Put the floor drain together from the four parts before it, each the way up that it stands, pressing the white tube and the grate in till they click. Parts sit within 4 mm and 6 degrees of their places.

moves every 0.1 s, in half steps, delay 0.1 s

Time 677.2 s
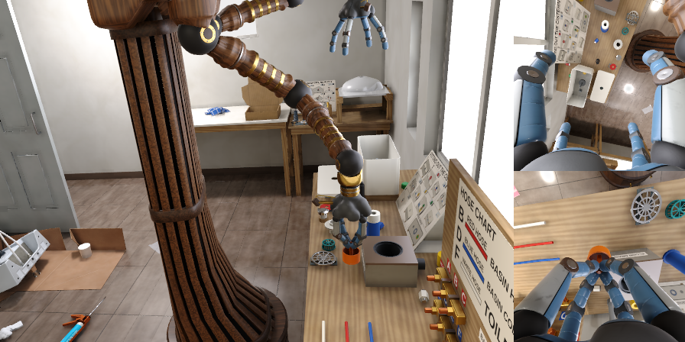C522 R561688540500600500588500548007t500486678i513500679m500513679r487500679e527583631 L593550666502600498440500420195t500610679i610500679m500390679r390500679e538496756

R583462543e521464509
R586478544e519472501
R590494545e517478496
R585510542e517490485
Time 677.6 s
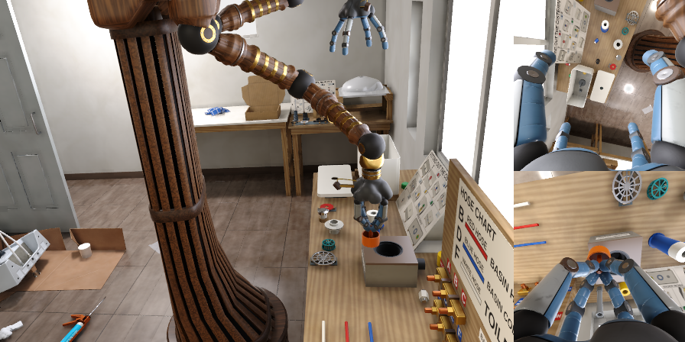C522 R580682550500600500588500548007t500486678i513500679m500513679r487500679e531574635 L593550666503600498440500420195t500610679i610500679m500390679r390500679e538495756

R579518542
R560528532
R534538518
R512538507
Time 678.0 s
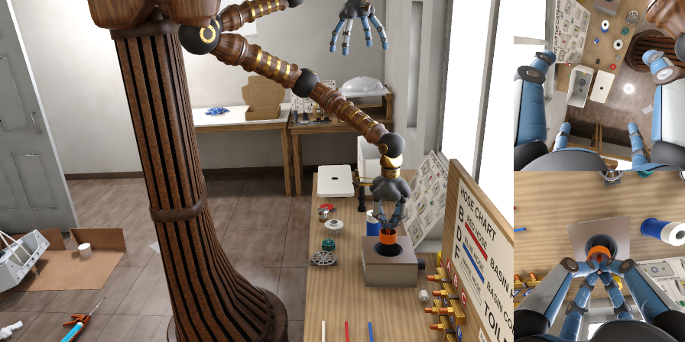C522 R596687558499600500588501548007t500486678i513500679m500513679r487500679e534573631 L593550666503600498440500420195t500610679i610500679m500390679r390500679e538496756

R500524502
R495512497
hold
hold
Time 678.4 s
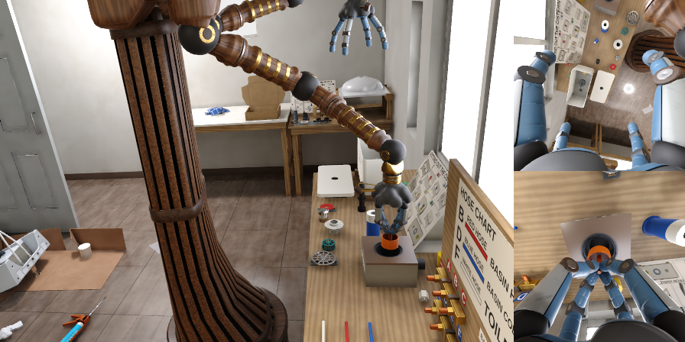C522 R597692558500600500588500548007t500486678i513500679m500513679r487500679e534575629 L593550666503600498440500420195t500610679i610500679m500390679r390500679e538496756

R498498500
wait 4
R496496499
hold
R498498499
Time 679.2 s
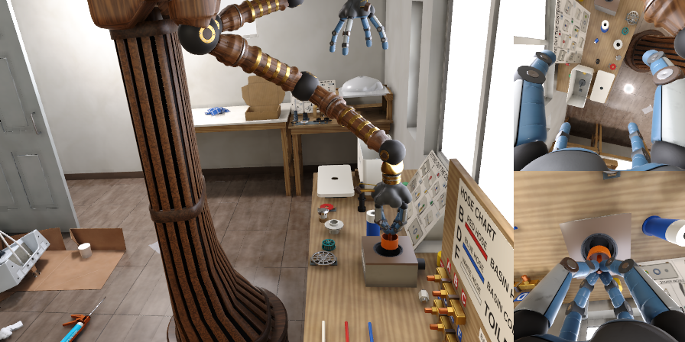C522 R596692558500600500588500548007t500486678i513500679m500513679r487500679e534575629 L593550666503600498440500420195t500610679i610500679m500390679r390500679e538496756

hold
R498500499
R494506500
R490514501
R492526502
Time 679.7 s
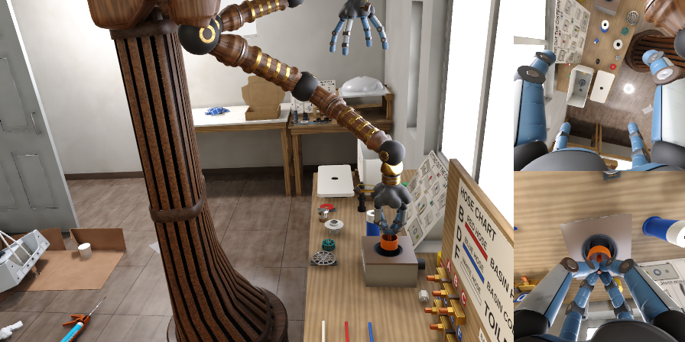C522 R596693558500600500588500548007t500486678i513500679m500513679r487500679e534576629 L593550666503600498440500420195t500610679i610500679m500390679r390500679e538496756

R494536501t500508496i488499494m501489494
R496538499
R496536499
R498524499e495520479
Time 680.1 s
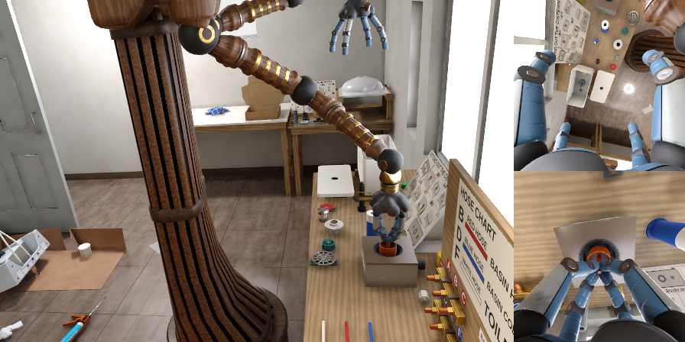C522 R595701558500600500588500548007t500486679i513500679m500513679r487500679e533579626 L593550666503600498440500420195t500610679i610500679m500390679r390500679e538496756

R498512499
hold
R498500500
R498498500
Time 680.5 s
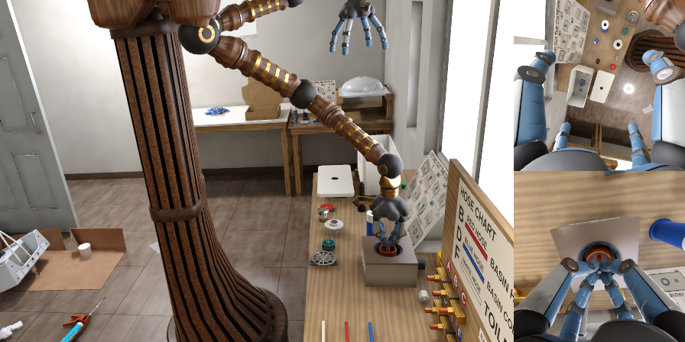C522 R595704558500600500588500548007t500486679i513500679m500513679r487500679e532582624 L593550666503600498440500420195t500610679i610500679m500390679r390500679e538495756

hold
hold
R500502498
R500508498
R498516499
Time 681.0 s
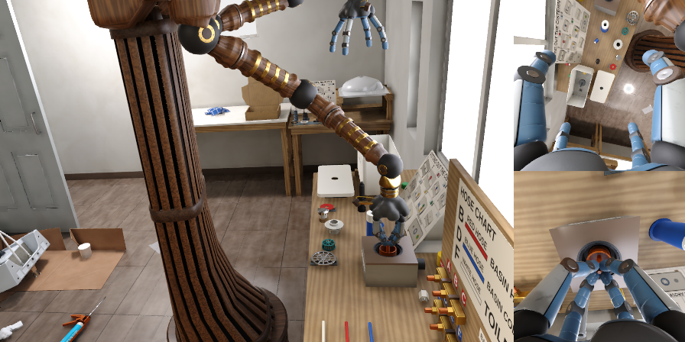C522 R595705558500600500588500548007t500486679i513500679m500513679r487500679e532582624 L593550666503600498440500420195t500610679i610500679m500390679r390500679e538495756

R498524500
R498532500
R498538500
R496532499
